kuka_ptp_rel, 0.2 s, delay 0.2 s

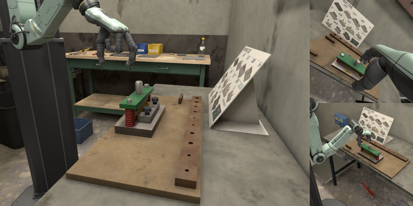R joints -35 -7 132 10 -90 -14, 378 273 230, 0 0 -100, 62 79 0, 80, tips 19 7 149, 31 105 150, 9 105 150, -14 49 79. Torso joints 839. Base. Camera 1065 107 321, -86 39 -33, 41 91 2

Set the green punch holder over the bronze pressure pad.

END
